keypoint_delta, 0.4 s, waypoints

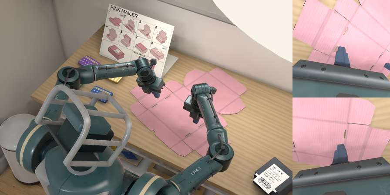R 138 1518 1249, -4 99 14, 85 11 -51, 0. L -24 1509 1392, 25 96 15, 83 -14 -53, 0. Base. Camera 2340, -3 74 67, 100 5 0

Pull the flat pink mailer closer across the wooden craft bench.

R500521501496499503503500498 L500521501505499497497501502 B500500500
